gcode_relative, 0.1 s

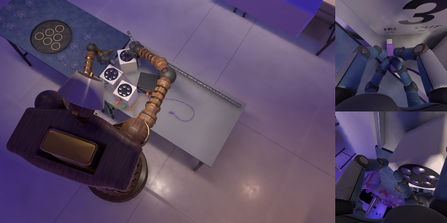R 890 103 978, 45 35 -82, -65 76 -4, 24, tips 0 -22 178, 146 0 158, 0 22 179, -146 0 158. L 796 280 825, 23 -39 -89, -32 -90 30, 13, tips 0 20 177, 19 -4 177, -2 -13 173, -12 1 173. Base. Camera -252 -462 2877, 35 6 -93, 31 -95 5

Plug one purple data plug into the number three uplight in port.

T1 G91 G1 X0.7 Y-0.5 Z-3.2
T2 G91 G1 X0.8 Y-4.5 Z0.9 A0.1 B-0.3 C-1.0 S0.6
